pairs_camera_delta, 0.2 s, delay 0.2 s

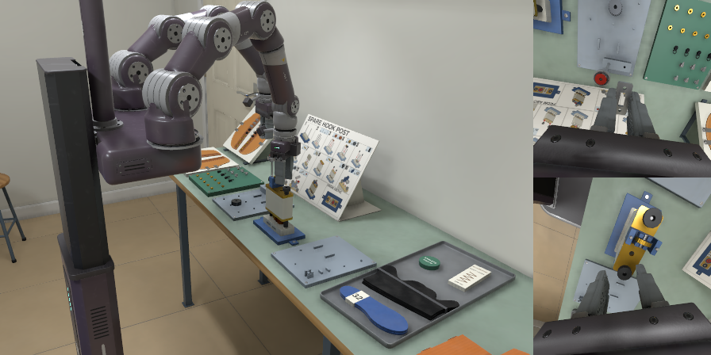R 52 0 1497, -1 94 35, 47 -31 83, 42. L 1 -156 1790, -1 93 37, -48 -33 81, 20. Base. Camera 742, 1 -93 -36

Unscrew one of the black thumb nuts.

R: position x=+2 y=+1 z=+1 | L: position x=+2 y=+1 z=+1 rotation rx=+0.0 ry=+0.0 rz=+0.0 grip=-20
